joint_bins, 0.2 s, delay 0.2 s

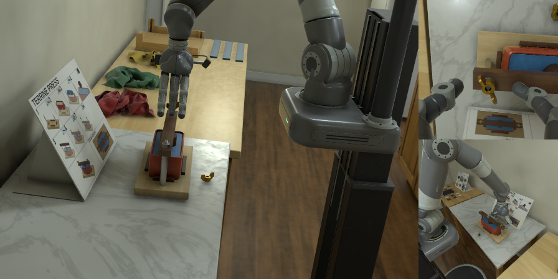R joints 58 26 42 122 -39 48 -99, 474 -163 1011, 0 0 -100, 3 100 0, 71, tips 0 -48 175, 30 125 157, 0 46 177, -30 125 157. Torso joints 840. Base. Camera 499 1676 1654, -7 -92 -38, -99 4 11

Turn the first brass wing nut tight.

128 128 128 129 128 127 129 90 128 135 120 128 128 128 128 118 114 128 128 128 128 128 128 128
